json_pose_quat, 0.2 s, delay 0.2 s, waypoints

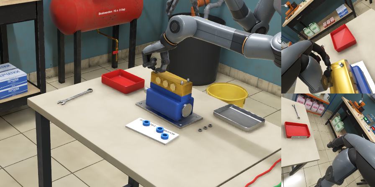R 480 -174 263, 0 0 -100, 100 0 0, 96, tips 17 -13 122, 29 106 123, 6 107 125, -18 107 121. L 592 189 143, -2 0 -100, -84 54 2, 1, tips 15 -33 108, 25 -58 109, 6 -44 68, -13 -41 60. Base. Camera 634 1745 787, 0 -90 -43, -100 -3 5
{"right": {"position": [0.480, -0.174, 0.263], "rotation": [0.001, -0.707, -0.707, 0.000], "gripper": 0.096, "thumb": [0.017, -0.013, 0.122], "index": [0.029, 0.106, 0.123], "middle": [0.006, 0.107, 0.125], "ring": [-0.018, 0.107, 0.121]}, "left": {"position": [0.592, 0.189, 0.143], "rotation": [0.008, 0.482, -0.876, -0.004], "gripper": 0.001, "thumb": [0.015, -0.033, 0.108], "index": [0.025, -0.058, 0.109], "middle": [0.006, -0.044, 0.068], "ring": [-0.013, -0.041, 0.060]}, "base": [0.000, 0.000, 0.000]}

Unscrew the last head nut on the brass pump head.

{"right": {"position": [0.479, -0.175, 0.263]}, "left": {"position": [0.588, 0.190, 0.143], "rotation": [0.005, 0.777, -0.630, 0.000], "thumb": [0.016, -0.032, 0.108]}}
